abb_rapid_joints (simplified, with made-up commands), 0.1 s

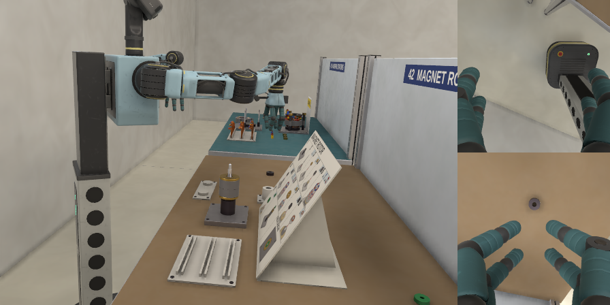R joints 86 14 -74 58 79 -101 -36, 580 -93 1055, 0 0 -100, 20 98 0, 26, tips 18 -21 131, 19 21 131, -19 21 131, -19 -20 131. L joints 94 99 -78 136 -79 101 -52, 303 351 1078, 1 0 -100, 0 -100 0, 112, tips 19 66 131, 19 -66 131, -19 -66 131, -19 66 131. Torso joints 742. Base. Camera -249 -1453 1314, 41 88 -23, 91 -41 5
T_ROB_R: MoveAbsJ [86.4,13.8,-73.8,57.8,78.7,-101.1,-36.2], v10, fine, tool0;
T_ROB_R: g_MoveTo 25.7;
T_ROB_R: Set_thumb [18.4,-21.1,131.0];
T_ROB_R: Set_index [18.6,20.8,131.1];
T_ROB_R: Set_middle [-18.6,20.6,131.3];
T_ROB_R: Set_ring [-18.6,-20.5,131.1];
T_ROB_L: MoveAbsJ [93.6,99.3,-78.3,136.3,-79.5,100.8,-52.0], v10, fine, tool0;
T_ROB_L: g_MoveTo 111.7;
T_ROB_L: Set_thumb [18.6,66.1,131.0];
T_ROB_L: Set_index [18.6,-66.1,131.1];
T_ROB_L: Set_middle [-18.6,-66.1,131.1];
T_ROB_L: Set_ring [-18.6,66.1,131.0];
Set_torso [742.1];
Set_base [0.0,0.0,0.0];

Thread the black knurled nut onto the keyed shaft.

T_ROB_R: MoveAbsJ [86.4,13.5,-73.9,57.1,78.6,-101.0,-36.5], v40, fine, tool0;
T_ROB_R: g_MoveTo 26.1;
T_ROB_R: Set_thumb [18.4,-21.5,131.6];
T_ROB_R: Set_index [18.6,21.2,131.5];
T_ROB_R: Set_middle [-18.6,20.9,131.4];
T_ROB_R: Set_ring [-18.6,-20.8,131.2];
T_ROB_L: MoveAbsJ [93.5,98.8,-78.3,135.9,-79.6,100.8,-51.9], v40, fine, tool0;
